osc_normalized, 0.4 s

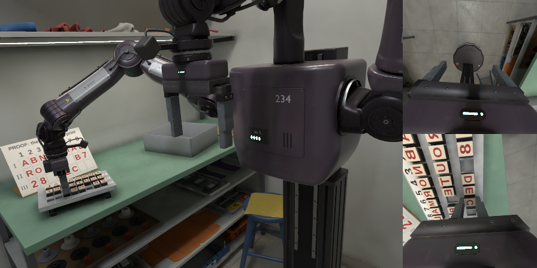R 449 -616 74, 0 0 -100, 21 98 0, 26. L 375 7 343, 0 0 -100, 0 -100 0, 110. Base. Camera 671 333 469, -65 -71 -27, -71 69 -8

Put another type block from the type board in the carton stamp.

[0.003, 0.002, -0.052, 0.003, 0.003, -0.001, 0.31, 0.000, 0.000, 0.000, 0.000, 0.000, 0.000, -1.00, 0.000, 0.000, 0.000]
